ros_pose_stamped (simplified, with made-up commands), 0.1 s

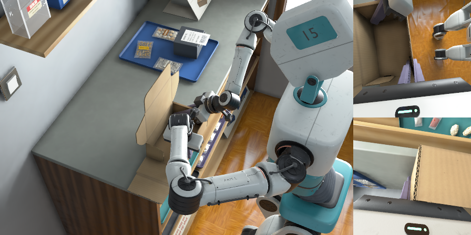R 541 -38 874, 78 7 -63, -6 100 4, 9. L 413 141 905, 2 -25 -97, -100 -5 0, 11. Base. Camera -15 1031 2309, 30 -56 -77, -89 -46 -1
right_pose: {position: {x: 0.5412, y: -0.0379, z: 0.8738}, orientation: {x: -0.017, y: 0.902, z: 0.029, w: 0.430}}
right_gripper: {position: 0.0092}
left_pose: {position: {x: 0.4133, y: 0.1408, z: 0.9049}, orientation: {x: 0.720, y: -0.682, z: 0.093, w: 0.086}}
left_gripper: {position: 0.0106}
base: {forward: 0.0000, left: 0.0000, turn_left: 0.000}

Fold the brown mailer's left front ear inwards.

right_pose: {position: {x: 0.5423, y: -0.0411, z: 0.8680}, orientation: {x: -0.024, y: 0.894, z: 0.013, w: 0.447}}
right_gripper: {position: 0.0001}
left_pose: {position: {x: 0.4124, y: 0.1500, z: 0.9439}, orientation: {x: 0.696, y: -0.705, z: 0.109, w: 0.078}}
left_gripper: {position: 0.0263}
base: {forward: 0.0001, left: 0.0000, turn_left: 0.000}
